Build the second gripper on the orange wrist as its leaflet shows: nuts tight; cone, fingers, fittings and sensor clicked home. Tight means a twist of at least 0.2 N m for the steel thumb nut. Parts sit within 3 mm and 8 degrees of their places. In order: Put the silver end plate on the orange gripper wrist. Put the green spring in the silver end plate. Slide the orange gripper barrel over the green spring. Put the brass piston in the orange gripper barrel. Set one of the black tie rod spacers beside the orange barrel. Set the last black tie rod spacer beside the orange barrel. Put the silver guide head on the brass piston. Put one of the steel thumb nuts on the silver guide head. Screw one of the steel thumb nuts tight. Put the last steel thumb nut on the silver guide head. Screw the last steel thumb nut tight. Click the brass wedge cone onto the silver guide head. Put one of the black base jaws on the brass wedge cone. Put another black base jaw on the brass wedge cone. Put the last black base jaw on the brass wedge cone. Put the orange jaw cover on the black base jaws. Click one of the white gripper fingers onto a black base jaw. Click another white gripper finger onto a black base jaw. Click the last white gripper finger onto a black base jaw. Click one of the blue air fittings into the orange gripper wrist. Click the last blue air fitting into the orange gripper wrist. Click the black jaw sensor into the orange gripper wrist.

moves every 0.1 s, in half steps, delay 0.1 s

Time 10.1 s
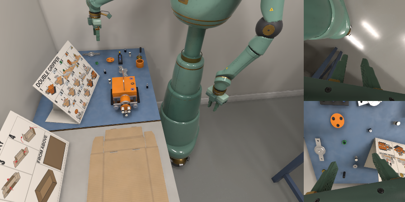C546 R420652539490599496540500408074e490571560 L598702432500600500561500421030e622579431

L503512499e507514504
Re503514506 L502514501e503514504
Re502516505 L500516500e502516505
Re503520506 L500518500e503520504
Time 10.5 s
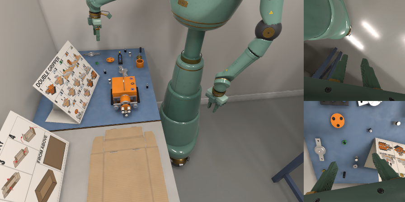C546 R420652539490599496540500408074e491574561 L599705432500600500561500421030e623581431

Re503522506 L500520500e503522504
Re505524507 L500524500e503524504
R500498500e504528509 L500526500e503528504
Re502528508 L500528500e503530504
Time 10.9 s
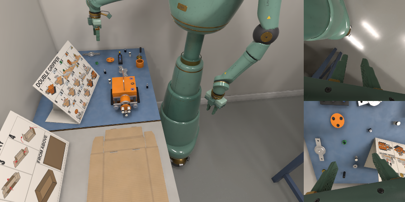C546 R420652539490599496539500408074e492579563 L599710432500600500561499421030e623586432

Re502530508 L500530500e503530504
Re502532508 L500532500e503532504
Re502534508 L500534500e503536504
Re501536507 L500536500e503536504
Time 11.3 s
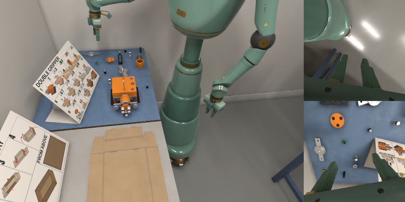C546 R420652539490599496540500408074e493586565 L599717432500600500561499421030e624593433

Re501536507 L502538501e503538504
Re499538506 L502538501e503540504
Re500538504 L500540500e501542503
Re498538504 L500542500e498542504
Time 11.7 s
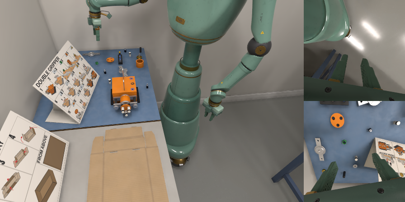C546 R420652539490599496539500408074e493594566 L599725432501600500561499421030e624601434

Re497538505 L498544499e497542505
R500498500e495538504 L500544500e498544504
Re495538504 L502544501e498542504
Re495538502 L500544500e495544504
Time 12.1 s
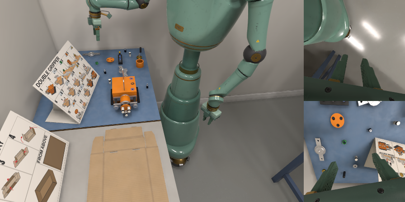C546 R420652538490599496539500408074e492602568 L599735433501600500561500421030e624611435

Re493536501 L500544500e493544505
R500500500e492536502 L500544500e493542505
Re492536502 L500544500e495542504
R502500501e490536501 L500540500e502542501
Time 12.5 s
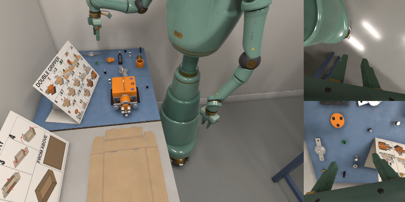C546 R420652539490599496539500408074e491610568 L599745433500600500561500421030e622620436

Re489534503 L500540500e502540501
Re486534504 L501542498e499542502
Re486532504 L500542500e499542502
Re485530506 L500540500e504540502
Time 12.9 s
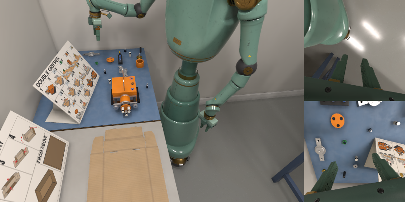C546 R420652539490599496539500408074e489618569 L599754432501600500561499421030e622629436

Re484528509 L500538500e504540502
Re482524513 L500540500e502540501
R500500500e480522516 L502542501e499542502
Re480518521 L500542500e501542503
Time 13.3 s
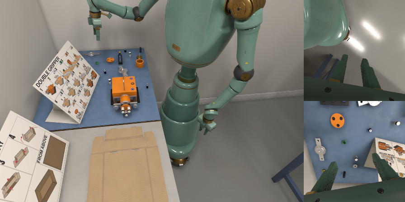C546 R420652539490599496539500408074e485624571 L599763432501600500561499421030e622638437

Re478514524 L500540500e501542503
Re479510527 L499540502e499542502
Re478506529 L501540503e499540502
Re478504529 L500538500e502540501
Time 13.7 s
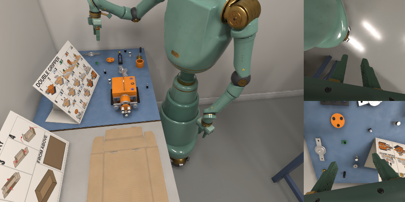C546 R420652539490599496539500408074e481627576 L599772433501600500561500421030e622647437

Re479504527 L501536498e506538501
R500500500e480504525 L501534498e509538500
Re480502524 L500534500e511538501
Re483502523 L500532500e508536502
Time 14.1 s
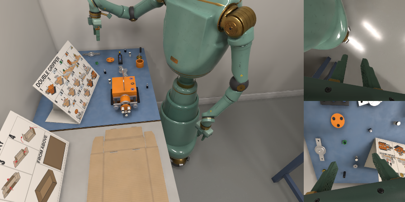C546 R420652539490599496539500408074e476628582 L599780432501600500561499421030e623656437

Re486500517 L500530500e504530502
Re488500514 L500526500e499526502
Re492502511 L499524502e499524502
Re493502510 L499522502e499522502
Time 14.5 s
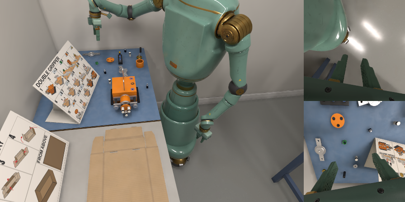C546 R420652539490599496539500408074e473628586 L599786432501600500561499421030e624663437

R500502500e493502510 L500520500e499520502
Re493502508 L500518500e499518502
L502516501e498516504
L500512500e498512504
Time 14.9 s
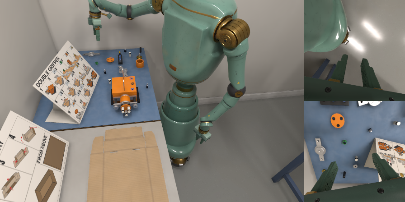C546 R420652539491599496539500408074e471628588 L599790432501600500561499421030e624667438

L500510500e498510504
L500508500e499508502
Le499506502
L501502498
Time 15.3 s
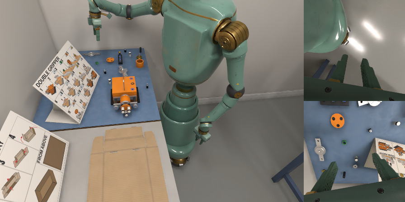C546 R420652539491599496539500408074e470628588 L599792433500600500561500421030e624669438

hold
hold
hold
R493512512e507508504
R483526527e513514505
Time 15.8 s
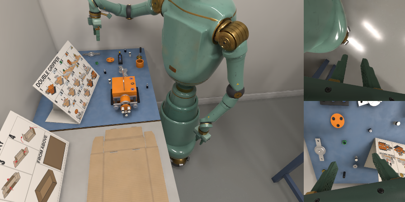C546 R420652539491599496539500408074e470628588 L599792432501600500561499421030e624670438

R472538539e518520505
R464546549e519522503
R458556561e519534494
R450564571e517550477
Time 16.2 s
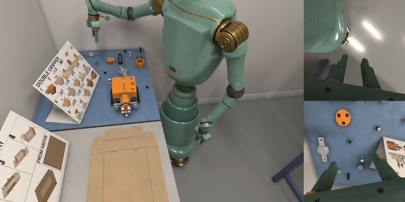C546 R414660547491600496539500408074e473632589 L599792432501600500561499421030e624670438

R448570574
R447572576
R452566572
R457558563 L500500500
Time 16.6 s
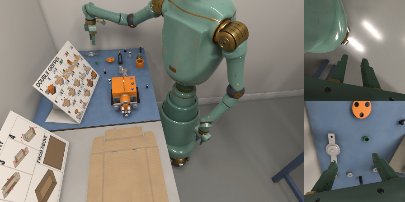C546 R403675562492600495539499408074e475642583 L599792432501600500561499421030e624670438

R462552554
R466548545
R473542538
R479536530
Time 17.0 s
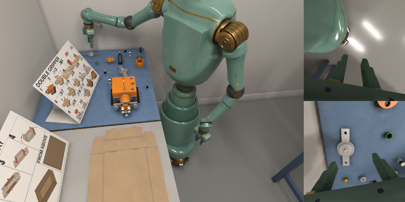C546 R395687574492600495540499408074e471642578 L599792432501600500561499421030e624670438

R487528520
R492522511
R495512504
hold
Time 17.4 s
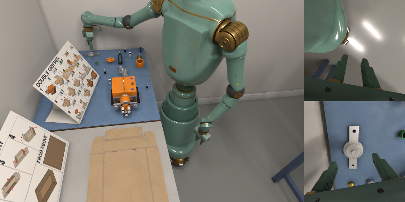C546 R392694579491600496539500408074e469641576 L599792432501600500561499421030e624670438

R500498500499500502500
hold
hold
hold
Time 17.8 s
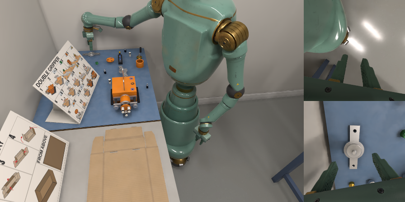C546 R392694579490599496540500408074e469641577 L599792432501600500561499421030e624670438

hold
R498498499
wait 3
R498524499
R498550499500502500500
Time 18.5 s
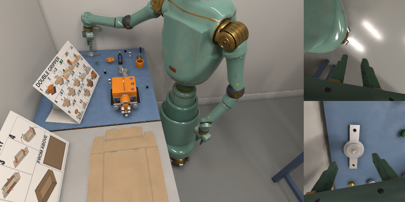C546 R392694579490599496539500408074e469641576 L599792432501600500561499421030e624670438

R498558499
R500554500
R501542498
R503530499
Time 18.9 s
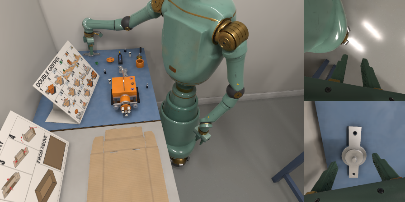C546 R391705579491599496539500408074e468642573 L599792432501600500561499421030e624670438

R500516500
R500506500
R500502500
hold
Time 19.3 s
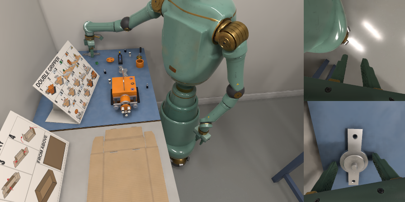C546 R391710579490599496539500408074e467642572 L599792432501600500561499421030e624670438

hold
R500498500500500500460
R500498500500500500460
R500498500500500500460
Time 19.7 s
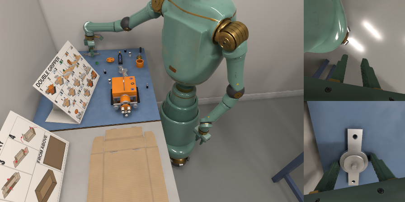C546 R391710579490599496539500408056e467642572 L599792432501600500561499421030e624670438

R502500501500500500490
R502500501500500500490
R500500500500500500490
R500500500
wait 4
R503478499
R505456496
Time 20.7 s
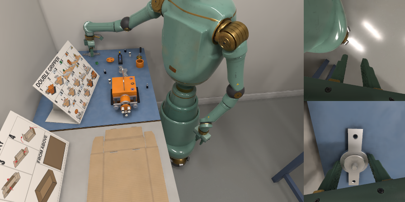C546 R391710579490599496539500408056e467642572 L599792432501600500561499421030e624670438

R514442478500496500500
R530438457500490500500
R548446433500480500500
R562454411499470497500e543536505
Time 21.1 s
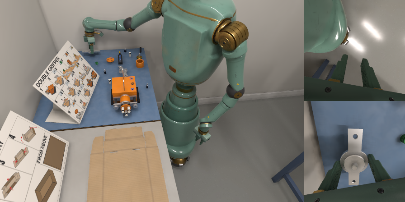C546 R395699574490599496542501409056e473645576 L599792432501600500561499421030e624670439

R569458398499464497500
R570458397499460497500
R572460396498456499500
R572460396498454499500e508500507
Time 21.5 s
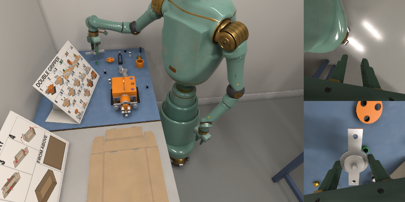C546 R409690554491599494563501423056e481651578 L599792432501600500561499421030e624670438

R573458394499450497500e495492504
R572458396499450497500e483486502
R572458396499448497500e474482497
R572458396498448499500e464478487
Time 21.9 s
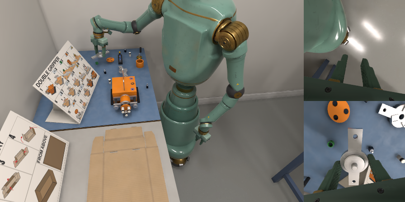C546 R424681531494599492586501449056e481650579 L599792432500600500561499421030e624670438

R572458396498448499500e453470482
R575458395499450497500e445464472
R574458397499450497500
R573456399498452499500
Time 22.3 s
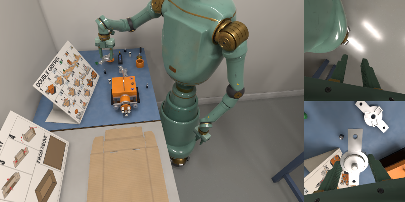C546 R440673509498600491599500485056e471644575 L599792432501600500561499421030e624670438

R573458399496454498500
R573458399498456499500e445466416
R567460405498464499500e452462413
R562462411498468499500
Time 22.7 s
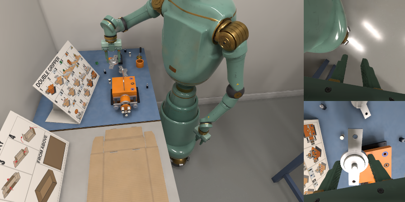C546 R455665488502600490598500519056e459638559 L599792432501600500561499421030e624670438

R556468421498474499500e474470418
R550476434498480499500e482474429
R536498451
R525520466498496499500
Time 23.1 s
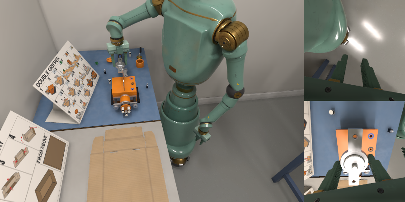C546 R467658471504599491593500538056e453631542 L599792432500600500561499421030e623670438

R514530483
R506526494
R500514500500500500500
hold
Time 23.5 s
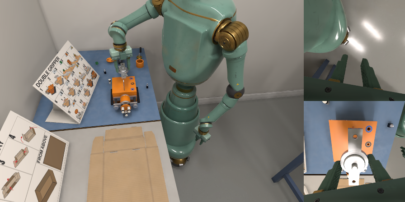C546 R470664466505599490592499539056e455636538 L599792432501600500561499421030e624670438

hold
hold
R500500500
R498504499
R498506499
